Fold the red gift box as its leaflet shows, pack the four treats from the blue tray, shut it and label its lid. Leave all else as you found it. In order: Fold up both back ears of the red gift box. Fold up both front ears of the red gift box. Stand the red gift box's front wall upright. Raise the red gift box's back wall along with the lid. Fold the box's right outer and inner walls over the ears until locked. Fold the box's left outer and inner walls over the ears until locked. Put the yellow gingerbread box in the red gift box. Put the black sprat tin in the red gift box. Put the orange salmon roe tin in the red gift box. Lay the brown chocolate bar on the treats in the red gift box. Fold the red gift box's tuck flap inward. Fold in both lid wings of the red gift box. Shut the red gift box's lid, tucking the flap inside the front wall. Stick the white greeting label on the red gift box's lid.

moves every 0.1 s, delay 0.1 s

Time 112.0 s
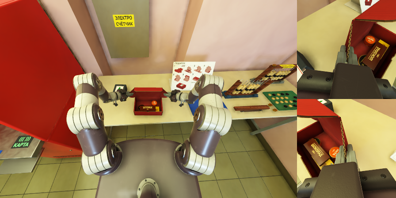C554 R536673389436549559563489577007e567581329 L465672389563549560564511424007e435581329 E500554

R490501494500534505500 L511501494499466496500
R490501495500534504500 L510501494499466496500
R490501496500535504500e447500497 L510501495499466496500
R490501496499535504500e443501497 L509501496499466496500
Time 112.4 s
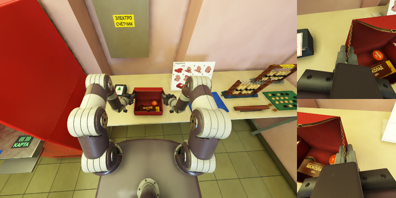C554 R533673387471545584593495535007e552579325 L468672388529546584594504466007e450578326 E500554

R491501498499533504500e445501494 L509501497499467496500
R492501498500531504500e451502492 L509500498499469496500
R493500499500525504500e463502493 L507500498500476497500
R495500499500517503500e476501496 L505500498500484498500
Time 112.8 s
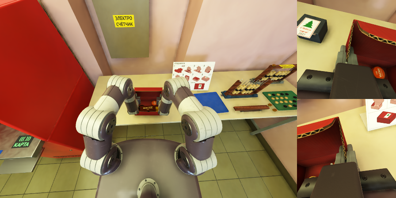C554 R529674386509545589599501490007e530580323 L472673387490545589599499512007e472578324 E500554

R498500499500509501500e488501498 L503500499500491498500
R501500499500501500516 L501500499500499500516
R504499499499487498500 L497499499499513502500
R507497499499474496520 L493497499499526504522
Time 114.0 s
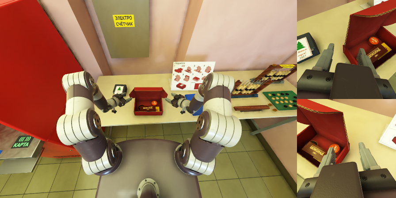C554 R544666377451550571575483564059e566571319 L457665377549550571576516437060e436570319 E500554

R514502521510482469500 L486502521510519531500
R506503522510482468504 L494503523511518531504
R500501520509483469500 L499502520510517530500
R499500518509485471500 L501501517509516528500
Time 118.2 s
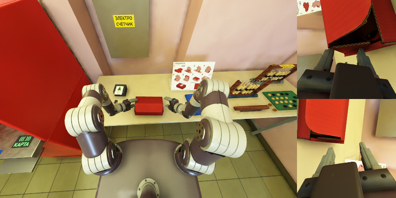C554 R536670368457555571473417548062e559570312 L471686377563546562466589469056e439592326 E500554

R471488486494517499500
R463495489494516498500
R456501489494516498503e473494488 Le499500505
R453504490494516499500
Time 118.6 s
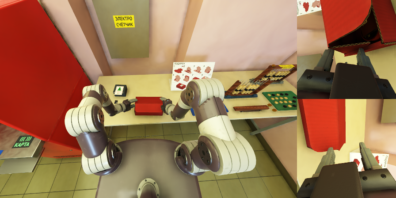C554 R525665362477563575484422560062e542562302 L471687377563546562466589469056e439593325 E500554

R453504489494517498500
R459504490494515498500
R468503492495511499500
R483502495497506500500
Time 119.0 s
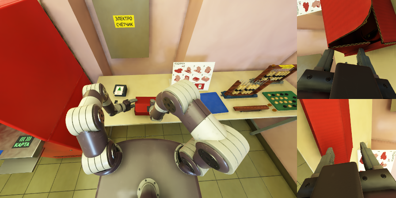C554 R507667358496569572496428569065e523561298 L472687377563546562466589469056e439593327 E500554

R494500498
hold
hold
hold
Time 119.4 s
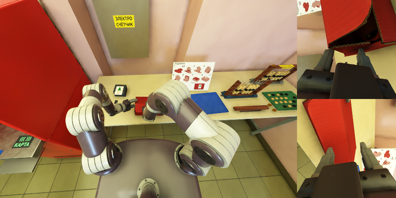C554 R502668356500571571499429571065e518562298 L472687377563546562466589469056e438593326 E500554

hold
R503507505
R505515510
R505517511501501500500
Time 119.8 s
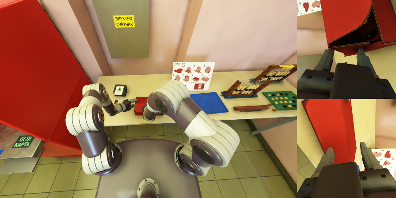C554 R503670358500571571499429571065e518562299 L472687377563546562466589469056e438593327 E500554

R502514509
R501513507
R501512508500500500493
R501512509
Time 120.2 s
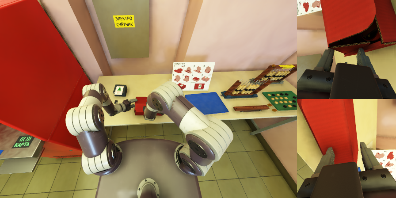C554 R503676362500570571500429570065e517569304 L472687377563546562466589469056e438593326 E500554

R501512509500499500486
R501513509
R501513509500500500496
R500514507
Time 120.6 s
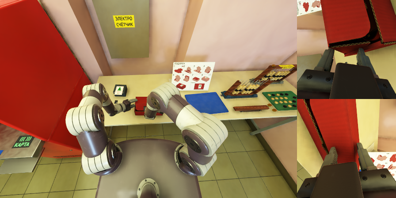C554 R504681366500571571500429571046e516574308 L472687377563546562466589469056e438593327 E500554

R500514504
R501514500
R501513497500500500497
R501508498
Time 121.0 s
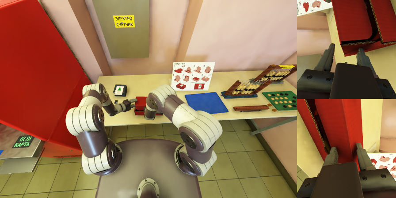C554 R503687366500571571500429571045e515579310 L472687377563546562465589470056e439593327 E500554

hold
R501501500
hold
R501501500500500500504 L499501499499500500493
R501501499497500500500 L491497500
R500501498493500500509 L480494501500500501491
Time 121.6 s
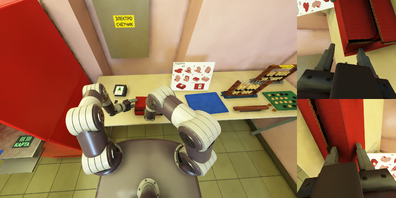C554 R503688366500571571500429571050e514580311 L471687377564546562466589469054e438593327 E500554

R500500495489500500500 L471493502
R500501492487500500513 L467497501500499500485
R500506489489500501500 L468498505500493499500
R499510488493500501510 L472496509500487499500
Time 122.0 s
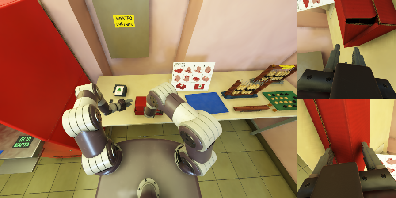C554 R503689364500580560500440580072e516577311 L461685377563546562465589469030e431592324 E500554

R500516488496500500500 L474494512501483500500
R501520489 L475494512501483500500
R501522491 L474494512501483499500
R501520494 L473494512501482499500
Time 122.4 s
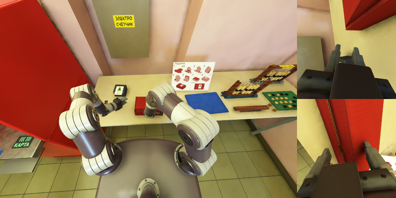C554 R503695360500583555500445583083e514580312 L449684382549545574474589463030e428591322 E500554

R501515497 L474494511501482500500
R501511498 L474494511501482500500
R501507498 L474494511501483499500
R501502498 L475494511500483499500
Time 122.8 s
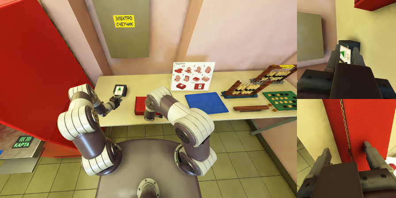C554 R503702359500583555500445583083e513586313 L437682387530544585485590459030e428590321 E500554

R502489498 L476494511500483500500
R504475498 L478494509501485500500
R514464497500498500500 L484495506501489500500
R527464495500495500500 L490496503501492500500
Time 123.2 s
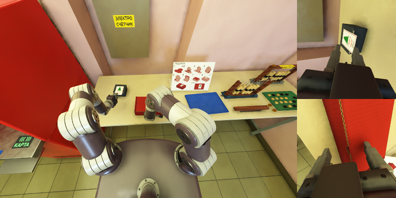C554 R504698358500584555500445584082e514582312 L427680391510543590495590457030e429589321 E500554

R540471493500492500500 L496497501
R548481492500491500500
R551487491500490500500
R551488490500490500500
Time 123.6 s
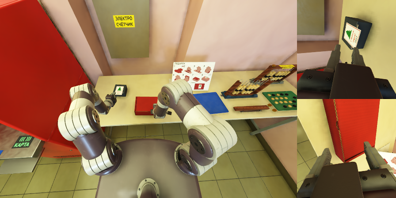C554 R518686356494584554491445583082e529570309 L424679392504542591499591458030e430589321 E500554

R551488490500491499500
R551488490500491499500
R551488490501490499500
R551488490501490499500
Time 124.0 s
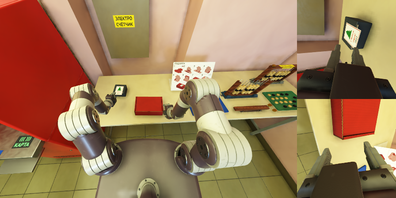C554 R538681352486584553480446581082e547565306 L424679392504542591498591458030e430589321 E500554

R550489490500491499500
R546490491500492500500
R536492493500493500500
R526494495500495499500
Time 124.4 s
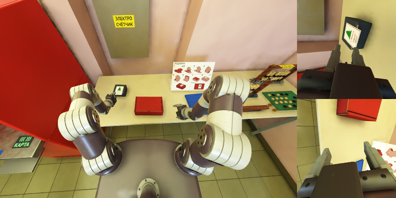C554 R558677348479583551469445577082e565561304 L424679392504542591498591458030e430589321 E500554

R514496497
R505498498
R501499499500500500500
hold
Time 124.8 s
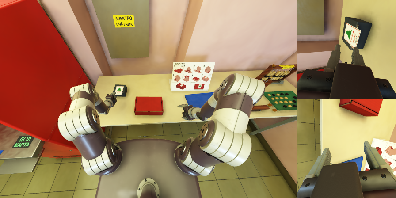C554 R565675347477584550465445576082e570560303 L424679392504542591498591458030e429589321 E500554

hold
L500507504503500500497
L500515508507499500500
L500524513511499500500
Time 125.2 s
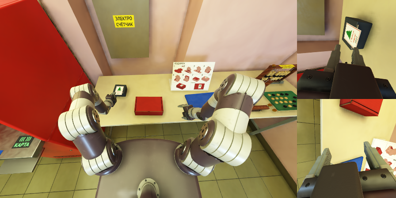C554 R565675347477584550465445576082e570560304 L424680393504541591498591459028e429590322 E500554

L499529515514499499500
L499527514513499499500
L500523513511499500500
L501514514508500500500
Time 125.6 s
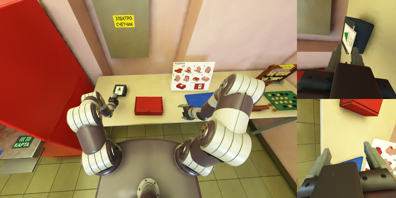C554 R565675347477584550465445576082e571560303 L423691399503525597500597475027e429610326 E500554

L501508515
L501504515502500500500
L501502513
L501500508
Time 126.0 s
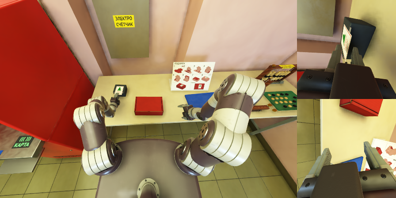C554 R565675347477584550465445576082e571560303 L423696406503518598500598482027e430620328 E500554

hold
hold
L500499499500500500493
hold
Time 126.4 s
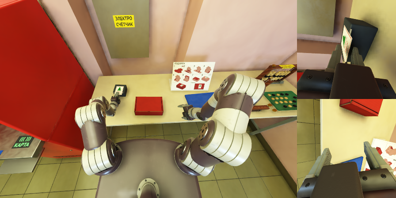C554 R565675347477584550465445576082e571560303 L424696408503517598500598483027e430621328 E500554

L500499500500500500493
hold
L500499499500500500494
hold
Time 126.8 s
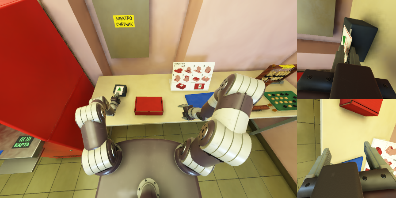C554 R565675347477584550465445576082e571560303 L424696408503517598500598483014e431621328 E500554

L500499499500500500497
hold
hold
hold
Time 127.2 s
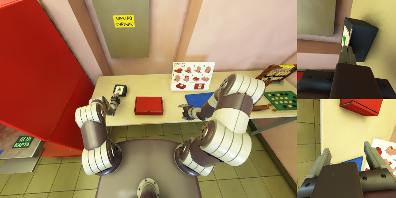C554 R565675347477584550465445576082e571560303 L423696409503517598500599483000e430621328 E500554

hold
hold
L500499499
L500493498
L500486497
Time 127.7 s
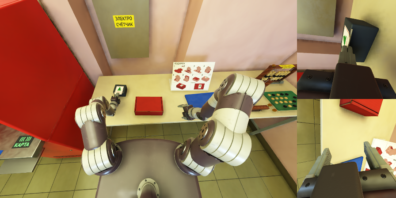C554 R565675347477584550465445576082e571560303 L423695408503517599500599483000e430621328 E500554

L500481494
L500478491501500500500
L500475489503500500500
L500476488503500500500
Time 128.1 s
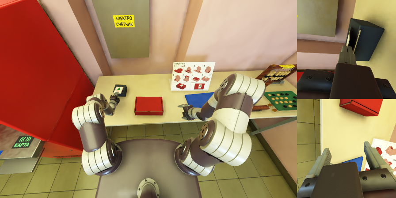C554 R565675347477584550465445576082e571560303 L424689406503517598500598483000e430614327 E500554

L500484491502500500500
hold
L499498499501500500500
hold
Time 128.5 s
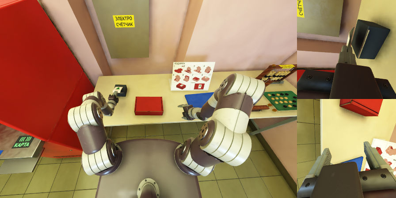C554 R565675347477584550465445576082e571560303 L424682403503515599500599485000e430608326 E500554

L502498498
L514498492
L527497485
L539496478501499500500
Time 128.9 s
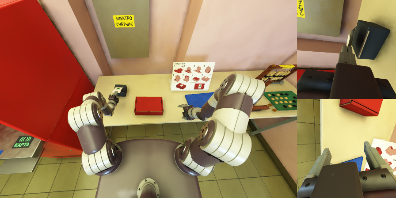C554 R565675347477584550465445576082e571560303 L426682402503514599500599486000e431608326 E500554

L545495475
L547496474500499500500
L547496475500499500500
L548497476
